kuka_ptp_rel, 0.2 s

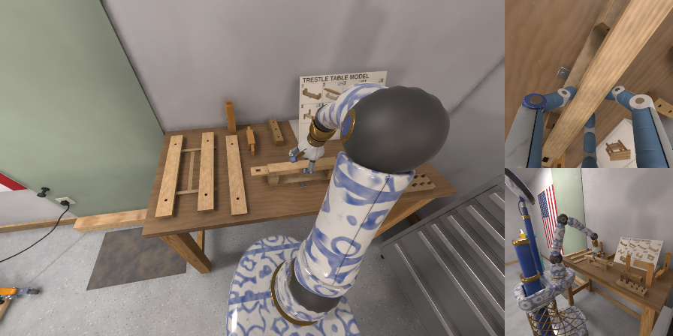R joints 21 12 1 117 7 43 -26, 460 -125 86, 17 3 -98, 98 1 17, 44, tips 0 -30 147, 25 16 147, -25 16 146. Torso joints 474. Base. Camera 16 140 643, 63 -9 -77, -14 -99 0

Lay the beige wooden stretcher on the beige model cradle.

PTP_REL {A1 -0.51, A2 0.94, A3 -0.17, A4 -0.93, A5 -0.98, A6 1.28, A7 1.08}
GRIP(29.0)
